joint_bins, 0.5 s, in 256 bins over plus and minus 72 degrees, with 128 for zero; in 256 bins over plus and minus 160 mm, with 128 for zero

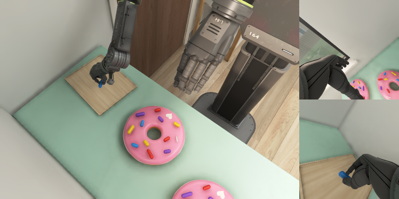R joints 88 66 -122 91 46 -65 114, 497 -487 879, 0 0 -100, 40 -92 0, 2, tips 13 28 104, 13 48 105, 6 37 54, -8 34 49, -18 34 45. L joints 147 -4 -120 72 120 -69 65, 515 -90 1325, 0 0 -100, -100 0 0, 81, tips 13 10 103, 18 -89 104, 3 -90 105, -11 -90 102, -24 -88 86. Torso joints 784. Base. Camera 783 14 1683, -38 -31 -87, -63 77 1

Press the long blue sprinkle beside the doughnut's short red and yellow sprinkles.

126 109 132 150 126 107 147 0 128 128 128 128 128 128 128 129 127 128 128 128 128 129 128 128 128 128 127 128 128 128 255 128 128 128 128 128 128 128 128 128 128 128 128 128 128 128 127 128 128 128
